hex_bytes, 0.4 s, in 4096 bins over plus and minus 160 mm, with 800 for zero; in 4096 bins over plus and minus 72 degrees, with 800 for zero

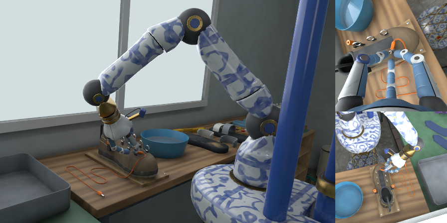R -95 328 913, 37 79 48, -11 56 -82, 16, tips 0 -16 146, 15 8 147, -13 8 147. Base. Camera 431, 2 20 98, 100 -9 0

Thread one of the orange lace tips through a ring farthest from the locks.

86179B7D27417E0A4EE49800800800800800800800800800800800800
